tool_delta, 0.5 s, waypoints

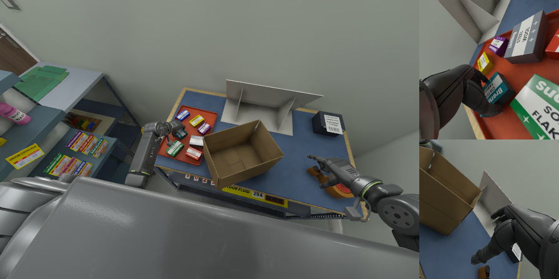R 351 462 146, -6 97 25, -22 -26 94, 61, tips 12 -11 103, 13 89 103, 5 37 62, -8 34 55, -18 33 50. L -170 675 438, -7 98 21, -70 10 -71, 35, tips 13 -6 105, 13 -70 106, 5 -37 63, -8 -34 56, -17 -33 50. Base. Head 12 60. Camera 1556, 0 87 50, 100 0 0

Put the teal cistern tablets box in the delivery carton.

R500500500t500499501i500499500m500500500r500500500l500500500 L489493406516503517483t500486499i501513499m500500495r500500497l500500497 B500500500 E499500
